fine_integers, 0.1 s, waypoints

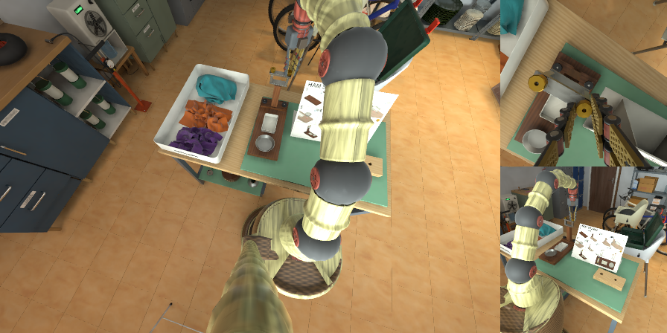R 759 78 1098, 0 0 -100, 42 -91 0, 24. Base. Camera 36 198 1672, 35 3 -93, 9 -100 0
75879,7788,109802,-30649,-6670,10,2357,0,0,0

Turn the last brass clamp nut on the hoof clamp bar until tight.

75921,7768,109891,-30843,-5814,18,3270,-9,-4,0
